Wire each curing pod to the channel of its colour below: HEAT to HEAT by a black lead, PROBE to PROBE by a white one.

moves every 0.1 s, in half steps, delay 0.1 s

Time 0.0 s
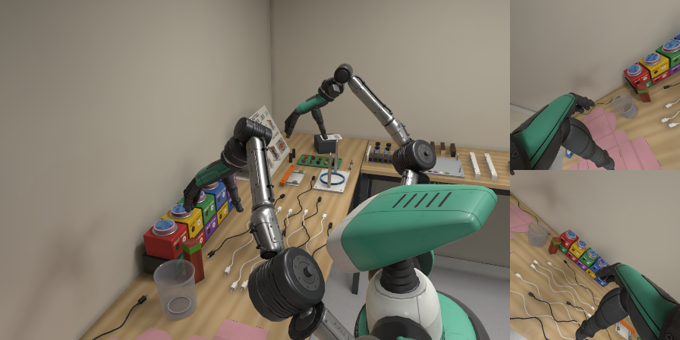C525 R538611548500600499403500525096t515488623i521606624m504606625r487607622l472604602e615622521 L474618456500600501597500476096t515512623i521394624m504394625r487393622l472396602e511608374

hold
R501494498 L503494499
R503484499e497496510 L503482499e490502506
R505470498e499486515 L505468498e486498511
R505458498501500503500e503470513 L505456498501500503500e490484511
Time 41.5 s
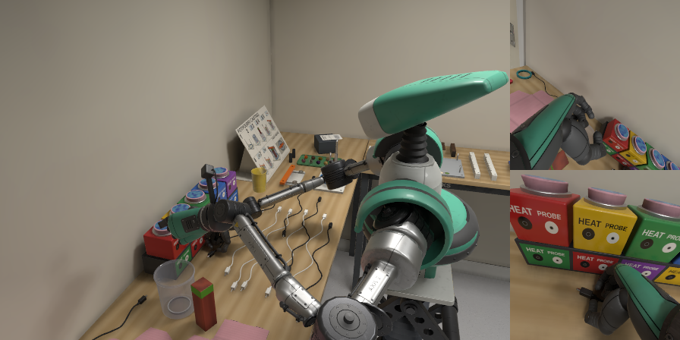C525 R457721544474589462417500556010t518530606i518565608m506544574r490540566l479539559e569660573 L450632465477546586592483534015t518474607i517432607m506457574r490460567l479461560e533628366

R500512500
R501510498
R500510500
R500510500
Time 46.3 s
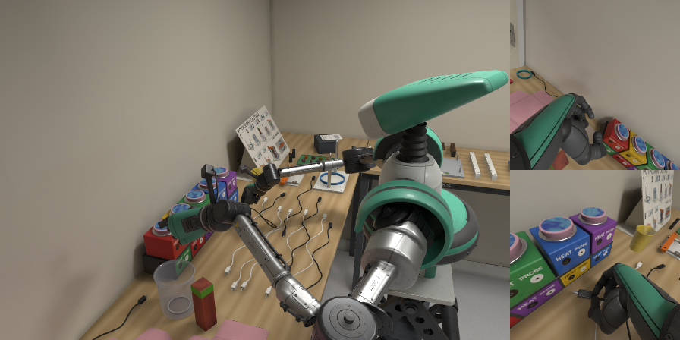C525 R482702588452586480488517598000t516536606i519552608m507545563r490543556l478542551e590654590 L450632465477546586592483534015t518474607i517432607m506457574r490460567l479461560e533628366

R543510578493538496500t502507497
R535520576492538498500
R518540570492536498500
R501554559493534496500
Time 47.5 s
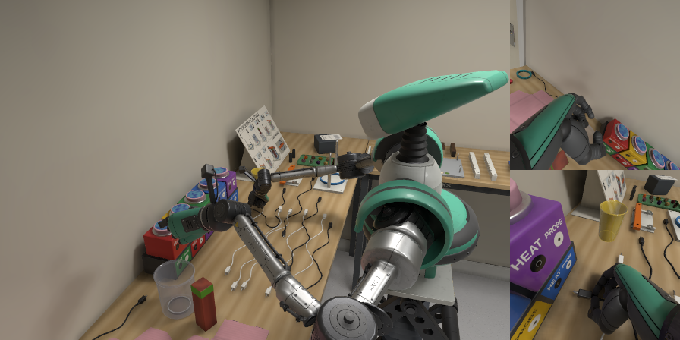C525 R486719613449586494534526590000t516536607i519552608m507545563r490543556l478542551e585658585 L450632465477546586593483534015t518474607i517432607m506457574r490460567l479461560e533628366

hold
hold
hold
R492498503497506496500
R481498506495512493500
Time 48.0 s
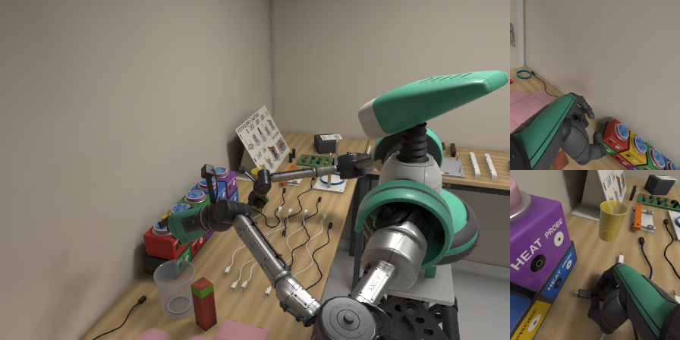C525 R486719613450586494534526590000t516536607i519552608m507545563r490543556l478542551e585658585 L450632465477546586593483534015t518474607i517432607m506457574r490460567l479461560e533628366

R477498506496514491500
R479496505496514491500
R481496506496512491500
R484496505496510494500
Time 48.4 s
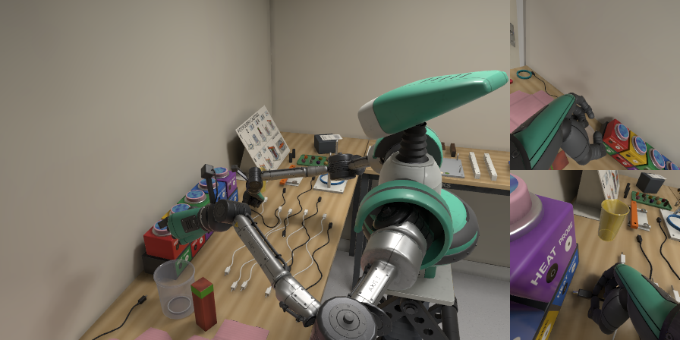C525 R481719615455589496545527585000t516536607i519552608m507545563r490543556l478542551e575656581 L449632465477546586592483534015t518474607i517432607m506457574r490460567l479461560e533628366

R490498502497506496500
hold
hold
hold
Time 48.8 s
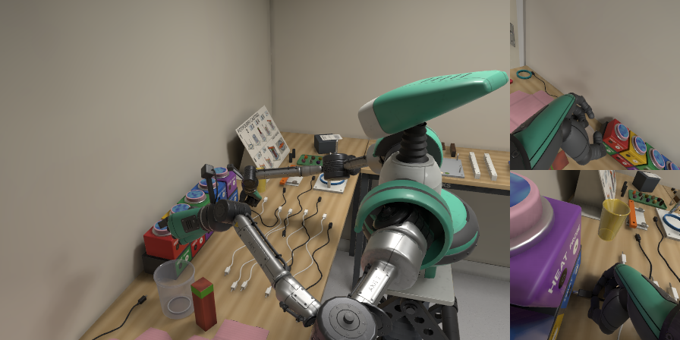C525 R479719615457590496549527583000t516536607i519552608m507545563r490543556l478542551e569654577 L450632465477546586593483534015t518474607i517432607m506457574r490460567l479461560e533628366

R496498503
R491498504
R489498503
R491498504
R490492502
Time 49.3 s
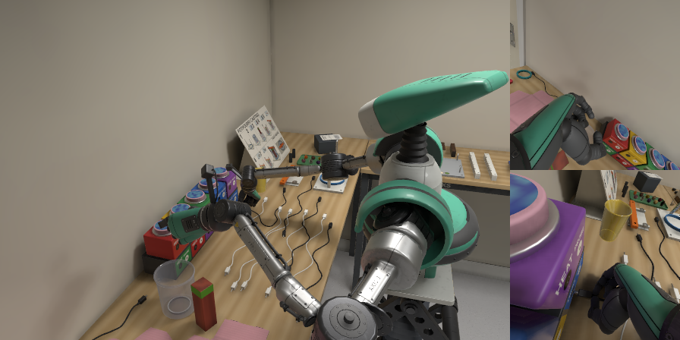C525 R478719616457590496549527583000t516536607i519552608m507545563r490543556l478542551e567654576 L450632465477546586592483534015t518474607i517432607m506457574r490460567l479461560e533628366

R490488497t503508496i502492495
R492490498t503509495i502491494
R491494500t503511495i502490494
Rt503512494i502489493
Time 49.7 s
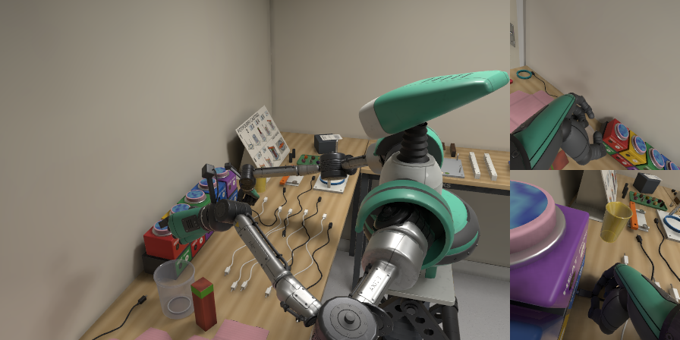C525 R477717616457590496549527583000t516536606i519552608m507545563r490543556l478542551e566653575 L450632465477546586593483534015t518474607i517432607m506457574r490460567l479461560e533628366

Rt503513493i502488492
Rt503514492i502486491
hold
hold
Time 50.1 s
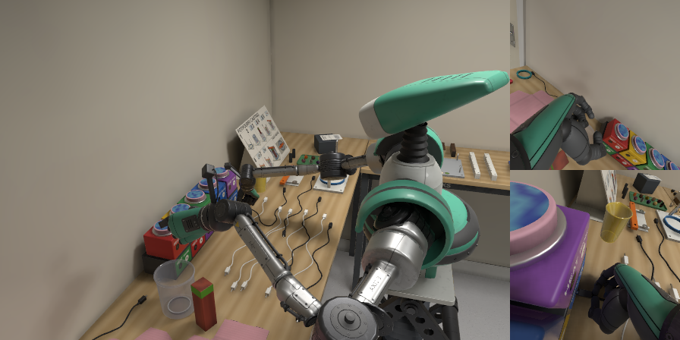C525 R477717616457590496549527583000t516537606i520552608m507545563r490543556l478542551e566652575 L450632465477546586593483534015t518474607i517432607m506457574r490460567l479461560e533628366

hold
R488496501
R484496501
R479496501
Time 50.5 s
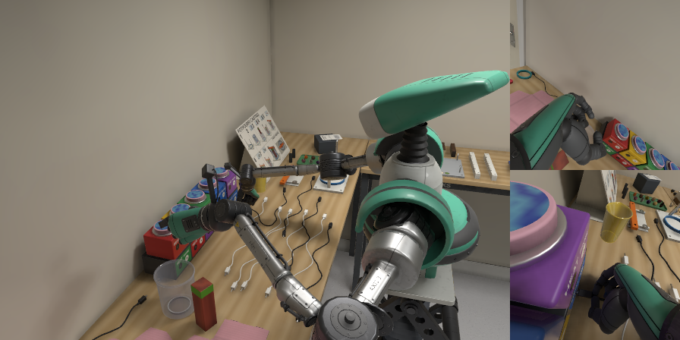C525 R477717616457590496549527583000t515537606i520552608m507545563r490543556l478542551e565652574 L450632465477546586593483534015t518474607i517432607m506457574r490460567l479461560e533628366

R477494502
hold
hold
hold
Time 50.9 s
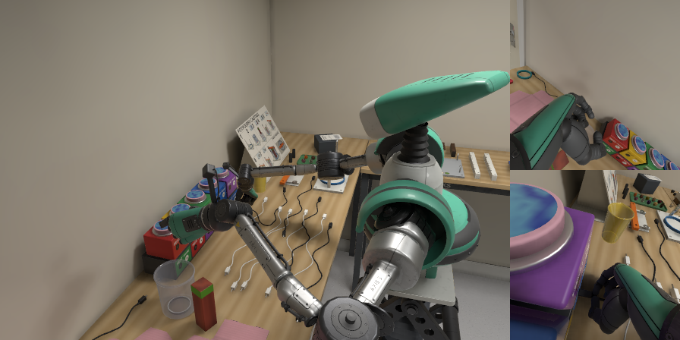C525 R475717616457590496549527583000t515537606i520552608m507545563r490543556l478542551e563651573 L450632465477546586593483534015t518474607i517432607m506457574r490460567l479461560e533628366

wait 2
R496498498
R508498497i502487491
Rt503509495i501492494m500499503r500499502l500499501
R504498497t502505497i500498497m500499506r500498506l501498505
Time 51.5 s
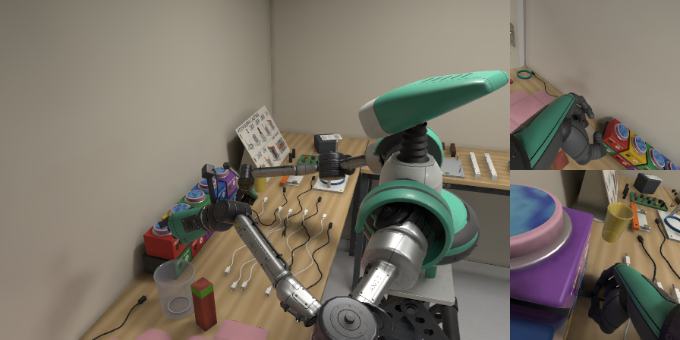C525 R476717616457590496549527583000t516537607i520552608m507545563r490543556l478542551e565652574 L450632465477546586592483534015t518474607i517432607m506457574r490460567l479461560e533628366

R508488497t502496500i498508500m499499510r500499506l501497506
R514476498500498500500t501491501i497513499m499500509r500498508l501499507
R524462497502490501500t500489502i497513499r500499505
R529450488504480502500t500494501i499507500m500500502r500499503
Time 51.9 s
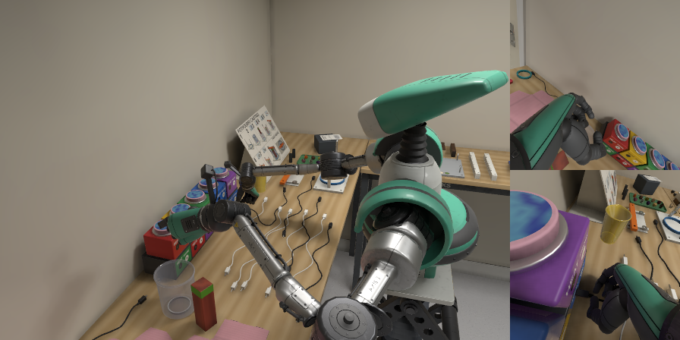C525 R477715616457590496548527583002t518534606i519559608m506544572r490541562l479539557e568653577 L450632465477546586592483534015t518474607i517432607m506457574r490460567l479461560e533628366

R528448472504470505500t500499499i499501500r500500501l500500501e568498551
R520454452504464505500t500498499i500502501
R512468437504462505500
R502480429504462505500i500502500
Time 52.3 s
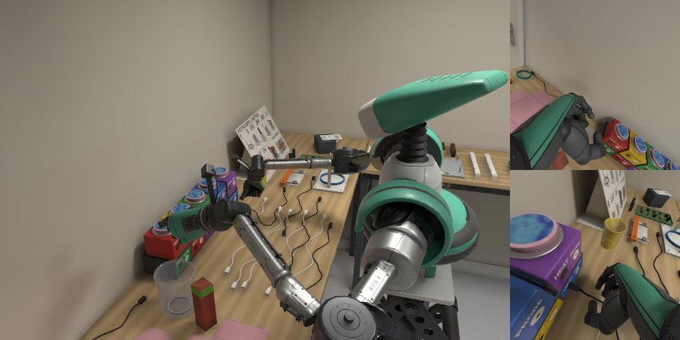C525 R483704610456589490530525592012t518528607i517566608m506544574r490540566l479539559e581653586 L450632465477546586593483534015t518474607i517432607m506457574r490460567l479461560e533628366

R494492428504462505500
R490498427503462504500
R487498428504464505500
R487498428504464505500e505500503
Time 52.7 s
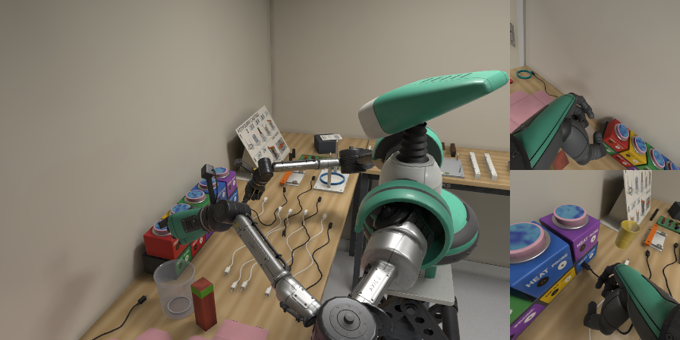C525 R482702594457588481502522597015t518526607i518568608m506544574r490540566l479539559e587654589 L450632465477546586593483534015t518474607i517432607m506457574r490460567l479461560e533628366

R488500427504462505500
R488500427504462505500
R488500427504464505500
R487498428504464505500
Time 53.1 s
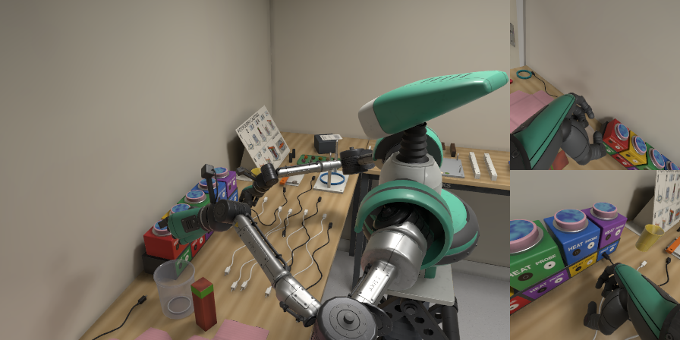C525 R480702578460588473475518595015t518526607i518568608m506544574r490540566l479539559e588655589 L450632465477546586593483534015t518474607i517432607m506457574r490460567l479461560e533628366

R488500427504462505500
R488500427504462505500e491500495
R488500427504464505500e489500495
R487498428504464505500e486502493
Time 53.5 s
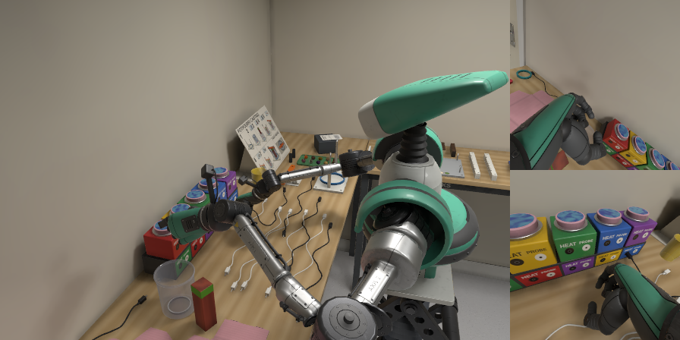C525 R478702561466588465449514585015t518526607i518568608m506544574r490540566l479539559e587656587 L450632465477546586593483534015t518474607i517432607m506457574r490460567l479461560e533628366

R487500428504464505500e485504490
R488500427504464505500e483504489
R488500427504464505500e480504487
R488504427504462505500e478504486
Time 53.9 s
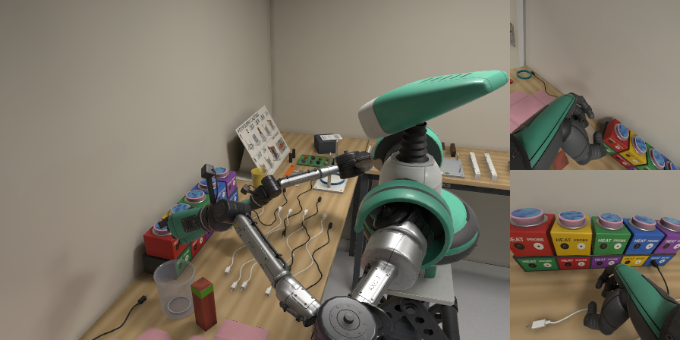C525 R475702545473588460428509569015t518526607i518568608m506544574r490540566l479539559e583657585 L450632465477546586593483534015t518474607i517432607m506457574r490460567l479461560e533628366

R486512430504462505500e477504484
R487524433504464505500
R490538441504464505500
R492552453504464505500
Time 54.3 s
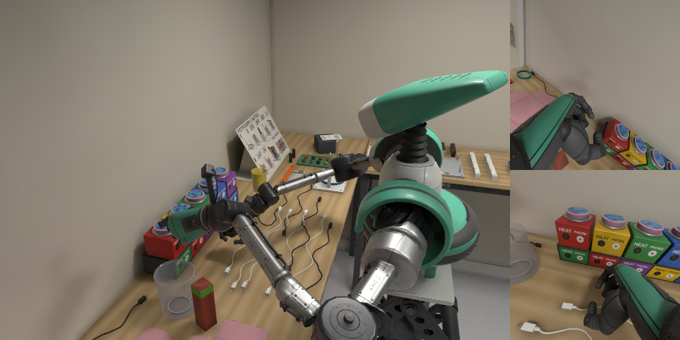C525 R473705530482588457411504546015t518526607i518568608m506544574r490540566l479539559e578658581 L450632465477546586592483534015t518474607i517432607m506457574r490460567l479461560e533628366

R494558472504470505500
R497556487503480504500
R500544496501490503500
R501530498
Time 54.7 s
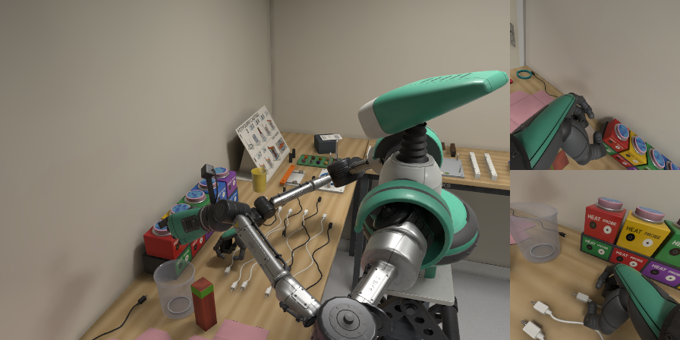C525 R472716523489589457403500526015t518526607i518568608m506544574r490540566l479539559e575660578 L450632465477546586592483534015t518474607i517432607m506457574r490460567l479461560e533628366

R502514501500500500500
hold
hold
hold
hold
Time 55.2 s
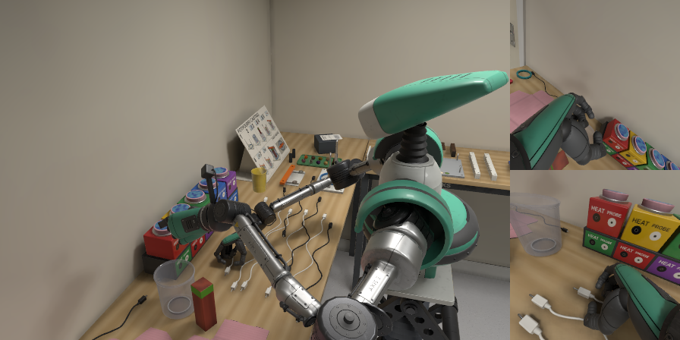C525 R472720523489589456403500524015t518526607i518568608m506544574r490540566l479539559e576662577 L450632465477546586593483534015t518474607i517432607m506457574r490460567l479461560e533628366

R496508498500502500500t500505500i500495500
R493514496500504500500t500504499i500497499
R495516497500506500500t500502500i500498500
R496514498500506500500t500500499i500498499
R498512499500504500500t500504498i501494498m500500498r500500498l500500498
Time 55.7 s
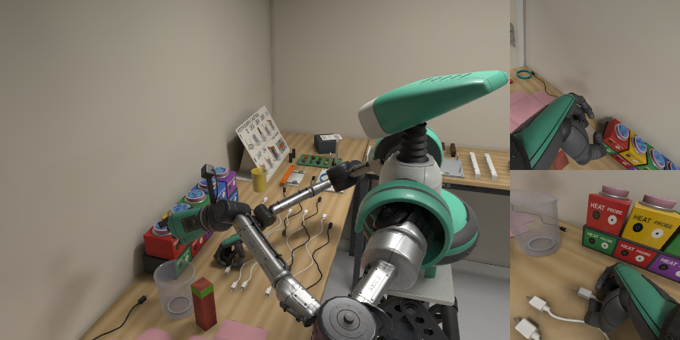C525 R471723522488589457404500527010t518529606i518565607m506543574r490540566l479539559e575663575 L450632465477546586592483534015t518474607i517432607m506457574r490460567l479461560e533628366

R500506500t500502500i500498500m500500501r500500501l501500500
Rt500504499i501496499m500500499r500500499l500500499
Rt500508497i501493497m500500497r500500498l500501498
Rt500509497i501491497l501500497
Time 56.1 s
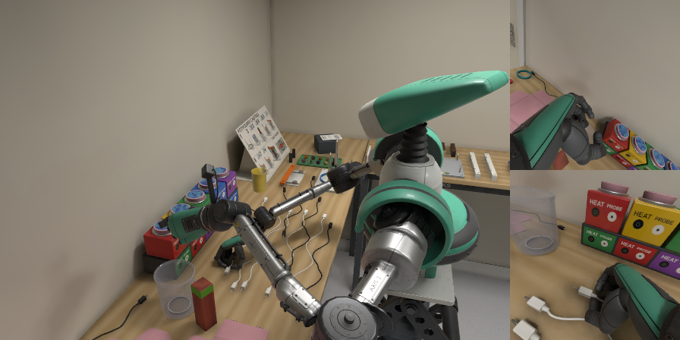C525 R471724522487589457404500528006t518531605i518562607m506543574r490540565l479539559e575664574 L450632465477546586593483534015t518474607i517432607m506457574r490460567l479461560e533628366

Rt500510497i501491497m500500497r500500497l501501497
Rt500509497i501493497m500500497r500500497
Rt501509496i502492497m500500497l500500498
Rt501509495m500500497r500500497l500500498
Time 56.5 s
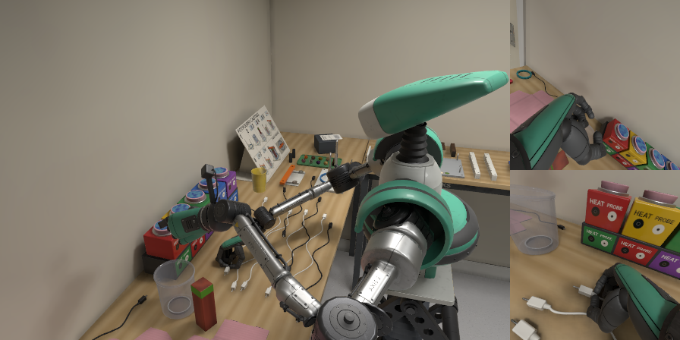C525 R471724522487589457404500529000t518538604i519555605m506543569r490540562l479540555e575664574 L450632465477546586593483534015t518474607i517432607m506457574r490460567l479461560e533628366

Rt501510495i501490496m500500497l500500498
Rt501511495m500500497r500501497l500501498
Ri501490495l500501498
Rm500501498
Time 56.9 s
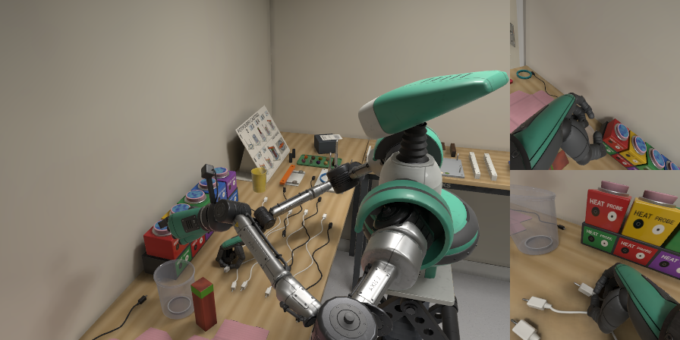C525 R471724522487589457404500528000t518538605i519554606m506543565r490540559l479540553e575664574 L450632465477546586593483534015t518474607i517432607m506457574r490460567l479461560e533628366

R500498500t501512494r499501499l500501499
R500480500500502500500e498488508
R499456502498506499500
R503430511496516500500i502489493m500501499r500501499
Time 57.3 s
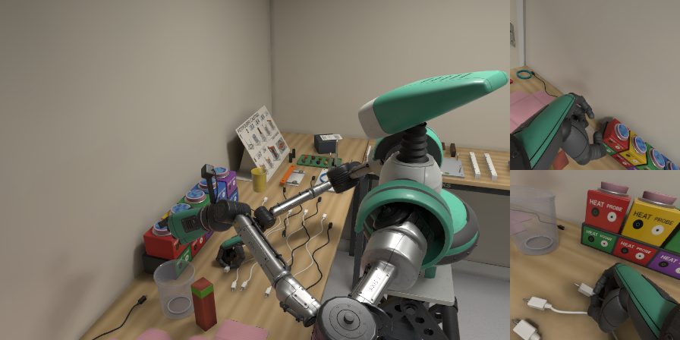C525 R471723522487589457404500529000t518539605i519554607m506544563r490542557l478542551e575663575 L450632465477546586592483534015t518474607i517432607m506457574r490460567l479461560e533628366

R511418523495530497500
R516422544495536497500
R520440566495538497500
R525462582492538498500e536486534
